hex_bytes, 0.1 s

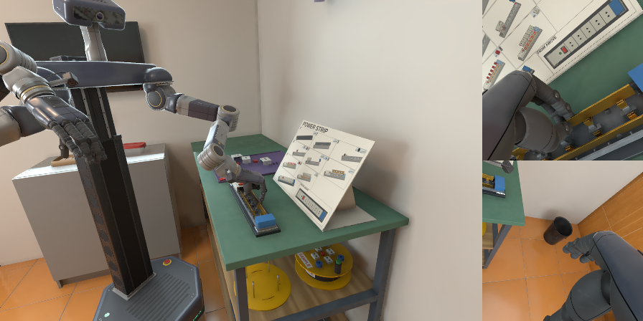R -378 141 519, 0 100 0, 94 0 -35, 96, tips 15 -12 123, 21 106 124, 4 106 125, -13 107 122, -28 104 102. L 33 411 746, 14 98 11, -94 17 -29, 0, tips 14 -42 123, 23 -51 125, 7 -53 126, -10 -43 56, -22 -42 51. Base. Camera 454, -2 33 95, 100 6 0

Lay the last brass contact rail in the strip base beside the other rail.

7FF7FC7FF8008008000008008008008008008008008008008008008008008008007FD7FA813800800800FFF800800800800800800800800800800800800800800800800800800
